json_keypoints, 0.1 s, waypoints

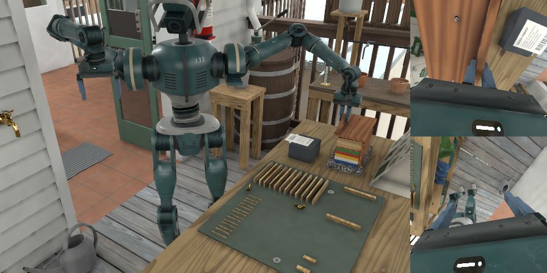R 350 -300 444, 0 0 -100, 0 -100 0, 110. L 137 699 192, 0 0 -100, -59 -81 0, 14. Base. Camera 1578 -11 920, -88 5 -47, 7 100 -3
{"right": {"points": [350.3, -299.7, 564.3, 350.3, -234.6, 444.4, 350.4, -364.6, 444.3]}, "left": {"points": [137.1, 698.7, 311.8, 127.3, 685.1, 191.8, 147.2, 712.4, 191.8]}, "base": [0.0, 0.0, 0.000]}

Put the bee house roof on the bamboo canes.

{"right": {"points": [350.5, -299.7, 565.2, 350.5, -234.7, 445.3, 350.6, -364.7, 445.2]}, "left": {"points": [134.9, 698.6, 311.8, 129.4, 690.8, 191.8, 141.1, 707.0, 191.8]}, "base": [0.3, -0.3, 0.000]}
